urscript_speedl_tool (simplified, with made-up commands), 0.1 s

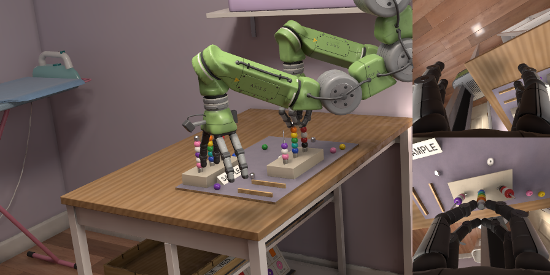R 212 527 1949, 0 100 0, 71 0 70, 12, tips 19 -13 146, 18 14 146, -18 7 143, -18 -8 143. L -14 519 1580, 1 100 0, -43 0 90, 126, tips 18 74 147, 18 -74 147, -18 -74 147, -18 74 147. Base. Camera 676, -3 27 96, 99 11 0

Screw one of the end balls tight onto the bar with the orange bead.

right: speedl(in_tool([0.008, -0.038, 0.004, 0.01, 0.05, 2.15]), a=5)
right: rq_move(255)
right: set_thumb([0.000, 0.000, 0.000])
right: set_index([0.000, 0.000, 0.000])
right: set_middle([0.000, 0.000, 0.000])
right: set_ring([0.000, 0.000, 0.000])
left: speedl(in_tool([0.000, 0.000, 0.000, 0.00, 0.00, 0.00]), a=5)
left: rq_move(0)
left: set_thumb([0.000, 0.000, 0.000])
left: set_index([0.000, 0.000, 0.000])
left: set_middle([0.000, 0.000, 0.000])
left: set_ring([0.000, 0.000, 0.000])
set_base([0.000, 0.000, 0.00])
